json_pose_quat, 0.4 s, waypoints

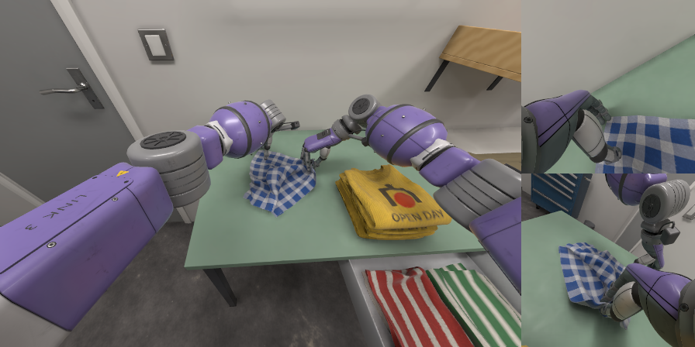R 622 -173 848, 0 0 -100, 15 99 0, 0, tips 16 40 124, 22 52 126, 3 50 126, -13 47 121. L 727 -12 834, 1 0 -100, -97 -25 -1, 52, tips 15 -13 124, 21 -80 125, 4 -80 125, -13 -80 122. Base. Head 0 45. Camera 186 0 1250, 71 0 -71, 0 -100 0
{"right": {"position": [0.622, -0.173, 0.848], "rotation": [0.002, -0.073, -0.997, 0.000], "gripper": 0.000, "thumb": [0.016, 0.040, 0.124], "index": [0.022, 0.052, 0.126], "middle": [0.003, 0.050, 0.126], "ring": [-0.013, 0.047, 0.121]}, "left": {"position": [0.727, -0.012, 0.834], "rotation": [0.003, -0.790, 0.613, -0.003], "gripper": 0.052, "thumb": [0.015, -0.013, 0.124], "index": [0.021, -0.080, 0.125], "middle": [0.004, -0.080, 0.125], "ring": [-0.013, -0.080, 0.122]}, "base": [0.000, 0.000, 0.000], "head": [-0.001, 0.784]}

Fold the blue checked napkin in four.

{"right": {"thumb": [0.020, 0.074, 0.106], "index": [0.018, 0.028, 0.114], "middle": [0.005, 0.039, 0.119]}, "left": {"position": [0.727, -0.013, 0.815], "ring": [-0.013, -0.081, 0.122]}}
